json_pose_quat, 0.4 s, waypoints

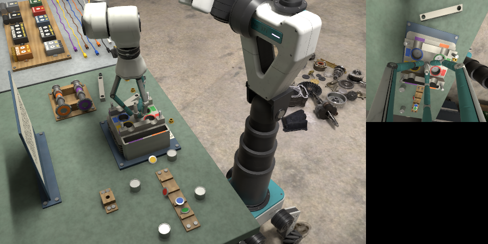R 429 -148 104, 0 0 -100, -91 42 0, 20, tips 0 -16 199, 14 9 199, -14 9 199. Camera 760 571 777, -42 -60 -68, -82 57 0
{"arm": {"position": [0.429, -0.148, 0.104], "rotation": [0.001, 0.537, -0.844, -0.002], "gripper": 0.020, "thumb": [0.000, -0.016, 0.199], "index": [0.014, 0.009, 0.199], "middle": [-0.014, 0.009, 0.199]}}

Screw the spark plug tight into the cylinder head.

{"arm": {"position": [0.429, -0.149, 0.104], "rotation": [-0.001, 0.900, -0.435, 0.000], "gripper": 0.023, "thumb": [0.000, -0.018, 0.200], "index": [0.015, 0.009, 0.200], "middle": [-0.016, 0.009, 0.199]}}
